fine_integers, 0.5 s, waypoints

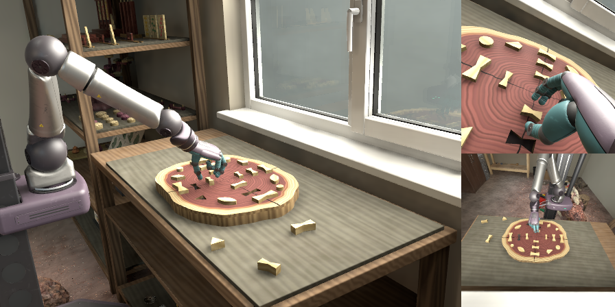R 485 -215 79, 7 20 -98, 99 -17 4, 38, tips 15 20 124, 24 73 126, 7 73 125, -10 41 61, -22 39 55. Base. Camera -97 -1412 582, 46 83 -31, 86 -50 -6
48511,-21456,7905,-23033,-19548,-2768,3758,1537,2047,12422,2421,7313,12577,690,7296,12515,-987,4113,6056,-2152,3912,5525,0,0,0

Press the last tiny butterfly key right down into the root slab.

46244,-21027,7804,-23953,-20336,-104,3793,1544,2030,12423,2420,7335,12577,686,7296,12525,-981,4132,6469,-2072,3901,5825,-3,-7,0
